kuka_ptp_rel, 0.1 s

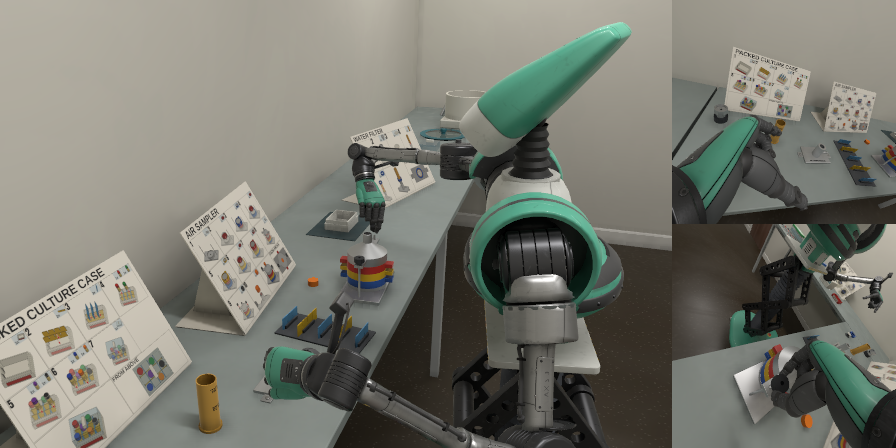R joints 67 70 -66 47 109 -113 -138, 362 -562 152, 1 2 -100, -45 89 1, 12, tips 15 27 124, 15 63 125, 6 45 63, -11 43 56, -22 42 51. L joints -6 27 36 122 86 -86 21, 378 284 242, 0 -82 -57, -100 1 -1, 68, tips 15 9 124, 15 -103 125, 6 -44 74, -10 -40 66, -21 -39 60. Torso joints 349. Base. Camera 154 1136 828, 17 -92 -36, -98 -18 -1

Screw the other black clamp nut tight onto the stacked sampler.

R: PTP_REL {A1 -0.37, A2 -0.13, A3 -0.01, A4 -0.17, A5 0.04, A6 0.33, A7 -0.25}
R: GRIP(0.0)
L: GRIP(67.6)
